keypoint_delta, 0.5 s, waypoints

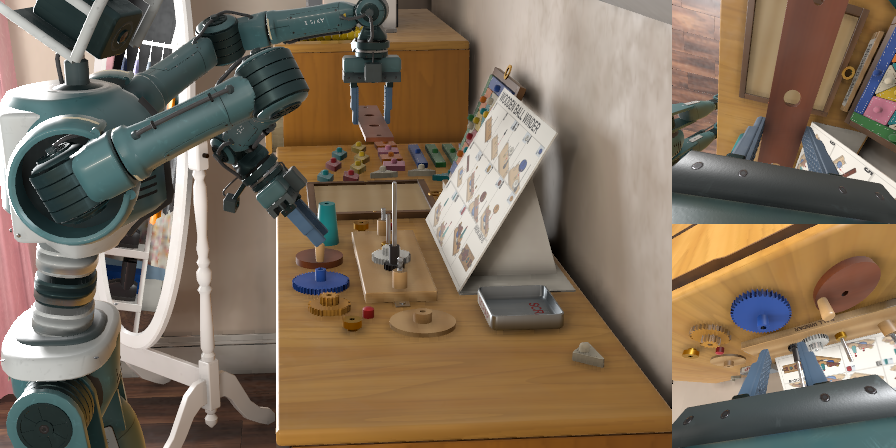R -37 548 1787, 65 76 -6, 8 1 100, 38. L 64 429 2179, -1 100 0, 100 1 6, 51. Base. Camera 1660, 0 28 96, 100 1 0

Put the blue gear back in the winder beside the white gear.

R466508479499500498501500498 L499499500493500501512502502 B500500500
